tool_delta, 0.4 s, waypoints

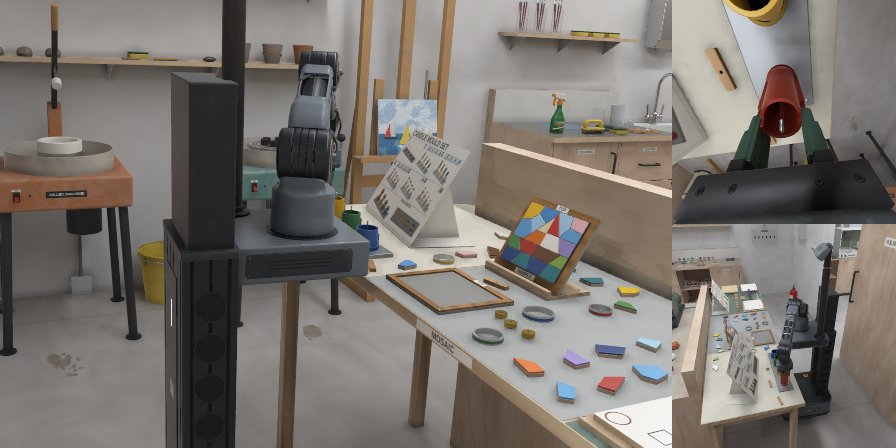R -20 460 2122, -2 100 0, -91 -2 -40, 37. Base. Camera 1426, 1 27 96, 100 -5 0

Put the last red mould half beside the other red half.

R500500509500501500489 B500500500
